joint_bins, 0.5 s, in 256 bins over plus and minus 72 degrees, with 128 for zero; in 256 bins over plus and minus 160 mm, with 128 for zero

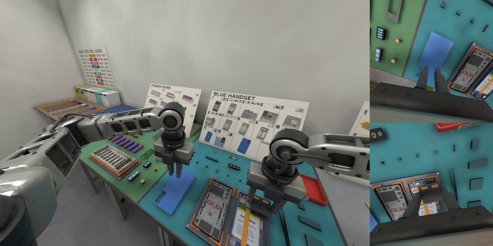R joints 104 20 -109 100 -79 74 -106, 416 -42 49, 0 0 -100, 3 -100 0, 52. L joints 76 59 -69 125 88 -101 74, 357 222 84, 1 1 -100, 16 -99 -1, 17. Torso joints 319. Base. Camera 119 46 422, 77 45 -46, 50 -87 0

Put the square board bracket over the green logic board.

124 119 128 120 127 126 133 109 128 128 128 128 128 128 128 39 128 128 128 128
